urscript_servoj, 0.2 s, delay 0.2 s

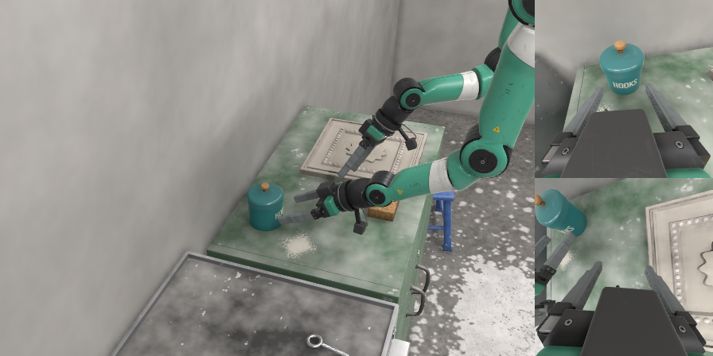R joints -28 -3 89 0 -53 40, 339 -22 73, 48 25 -84, -13 -93 -35, 80. L joints -5 0 60 -1 0 1, 429 163 59, 86 -7 -50, -8 -100 0, 80. Torso joints 534. Camera 68 1197 922, 31 -76 -58, -93 -36 -3
servoj([-0.4822, -0.0517, 1.5557, 0.0003, -0.9269, 0.7017]) # right
rq_move(0) # right
servoj([-0.0845, 0.0003, 1.0506, -0.0230, -0.0067, 0.0235]) # left
rq_move(0) # left
set_torso([0.534])

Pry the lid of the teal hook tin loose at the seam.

servoj([-0.0852, 0.1925, 0.7092, 0.0123, 0.1875, -0.0164]) # left
